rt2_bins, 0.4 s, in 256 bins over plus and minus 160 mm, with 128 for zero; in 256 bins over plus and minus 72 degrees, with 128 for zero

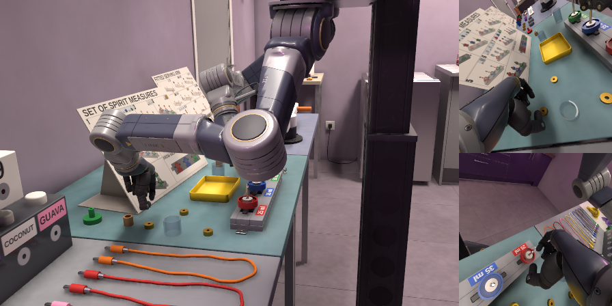R 216 176 116, -8 -5 -100, -48 88 0, 17, tips 17 24 106, 17 70 107, 6 44 74, -10 40 66, -21 39 60. L 418 284 56, -7 -2 -100, -23 97 0, 18, tips 17 -24 107, 17 -70 108, 6 -43 74, -10 -40 66, -22 -39 60. Base. Camera -16 1117 447, 26 -92 -28, -96 -26 -4

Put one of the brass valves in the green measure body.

0 152 71 159 129 127 116 208 128 128 128 128 128 128 128 128 128 128 128 128 128 128 128 133 131 102 128 131 116 210 128 128 128 128 128 128 128 128 128 128 128 128 128 128 128 128 128 128
